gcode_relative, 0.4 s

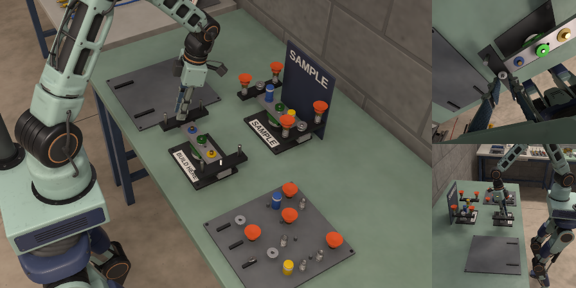R 400 184 973, -25 6 -97, -23 -97 0, 23. Base. Camera 32 -833 1935, 30 63 -72, 90 -43 0

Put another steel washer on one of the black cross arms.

G91 G1 X0.2 Y0.3 Z-4.7 A0.0 B0.0 C0.0 S21.5
